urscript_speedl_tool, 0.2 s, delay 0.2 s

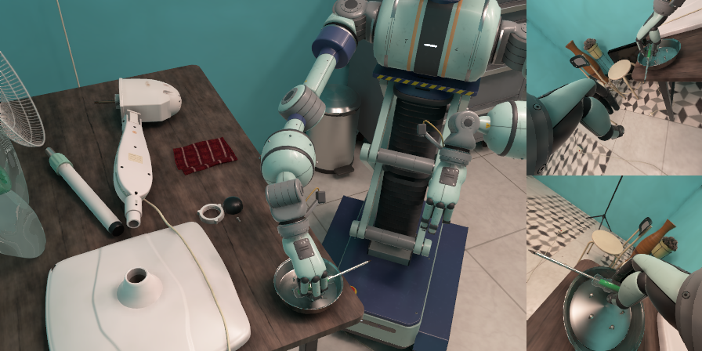R 100 946 755, 4 100 -1, 36 -2 -93, 4, tips 15 37 124, 24 57 125, 6 55 124, -10 41 64. L 365 860 878, 0 100 1, 37 0 93, 31, tips 15 -23 124, 24 -70 125, 7 -70 125, -10 -40 66. Camera 982, 0 64 77, 100 0 0

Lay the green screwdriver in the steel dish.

speedl(in_tool([0.002, 0.001, 0.006, 0.00, 0.00, 0.00]), a=5) # right
rq_move(249) # right
set_thumb([0.000, 0.000, 0.000]) # right
set_index([0.000, 0.000, 0.000]) # right
set_middle([0.000, 0.000, 0.000]) # right
set_ring([0.000, 0.000, 0.000]) # right
speedl(in_tool([0.000, 0.000, 0.000, 0.00, 0.00, 0.00]), a=5) # left
rq_move(170) # left
set_thumb([0.000, 0.000, 0.000]) # left
set_index([0.000, 0.000, 0.000]) # left
set_middle([0.000, 0.000, 0.000]) # left
set_ring([0.000, 0.000, 0.000]) # left
